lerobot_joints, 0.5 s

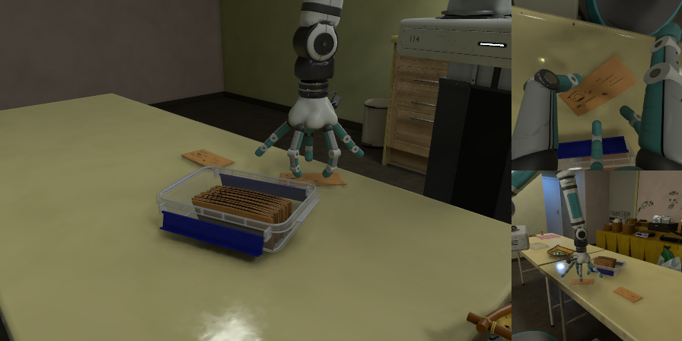R joints 7 39 130 0 11 -70, 430 -48 40, 1 0 -100, 47 88 0, 82, tips 0 -49 146, 110 -36 131, 29 40 146, -29 40 146, -113 -37 129. Torso joints 712. Camera 875 628 357, -39 -84 -38, -90 43 -3
{"j1.pos": 7.5, "j2.pos": 38.7, "j3.pos": 129.7, "j4.pos": 0.0, "j5.pos": 11.1, "j6.pos": -69.5, "grip.pos": 52, "thumb_x.pos": 0.0, "thumb_y.pos": -48.8, "thumb_z.pos": 146.4, "index_x.pos": 110.5, "index_y.pos": -35.7, "index_z.pos": 131.4, "middle_x.pos": 28.8, "middle_y.pos": 39.9, "middle_z.pos": 146.1, "ring_x.pos": -28.6, "ring_y.pos": 39.7, "ring_z.pos": 146.2, "little_x.pos": -112.6, "little_y.pos": -36.8, "little_z.pos": 129.3, "t1.pos": 712.1}

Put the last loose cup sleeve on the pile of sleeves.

{"j1.pos": 7.1, "j2.pos": 40.3, "j3.pos": 129.2, "j4.pos": 0.6, "j5.pos": 10.5, "j6.pos": -70.5, "grip.pos": 52, "thumb_x.pos": 0.0, "thumb_y.pos": -49.0, "thumb_z.pos": 146.2, "index_x.pos": 113.7, "index_y.pos": -36.7, "index_z.pos": 128.1, "middle_x.pos": 28.9, "middle_y.pos": 40.0, "middle_z.pos": 146.1, "ring_x.pos": -28.3, "ring_y.pos": 39.6, "ring_z.pos": 146.1, "little_x.pos": -112.9, "little_y.pos": -37.0, "little_z.pos": 129.0, "t1.pos": 712.1}
